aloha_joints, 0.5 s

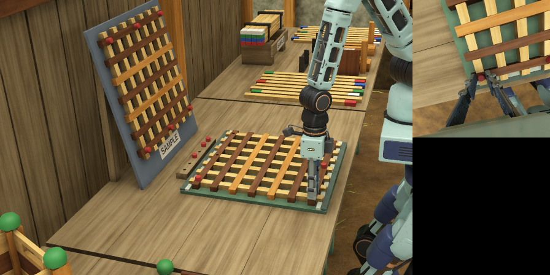R joints -42 29 2 136 -3 16 46, 269 225 51, 0 -1 -100, 1 -100 1, 28. Torso joints 384. Base. Camera 27 1605 873, 34 -84 -42, -93 -35 -6
[-0.729, 0.499, 0.028, 2.368, -0.055, 0.282, 0.797, 0.20, 0.384, 0.000, 0.000, 0.000]

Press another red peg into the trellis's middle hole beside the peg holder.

[-0.664, 0.396, 0.044, 2.338, -0.046, 0.417, 0.737, 0.21, 0.384, 0.000, 0.000, 0.000]
